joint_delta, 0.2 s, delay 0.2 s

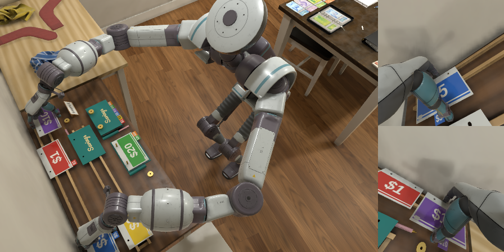R joints 105 51 -56 83 56 -71 31, 929 -395 69, 2 1 -100, 100 -7 2, 68, tips 21 -2 154, 21 117 155, 9 55 79. L joints 113 37 -71 75 57 -65 33, 987 215 25, 1 0 -100, -99 10 -1, 78, tips 21 10 153, 22 -123 154, 9 -54 92. Torso joints 275. Camera 874 633 1218, -34 -43 -83, -80 60 1

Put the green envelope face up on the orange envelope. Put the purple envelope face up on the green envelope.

R490509478650465440634484t500514501i501485502m500500500 L500499500498500500499499t500500500i500500501m500500500
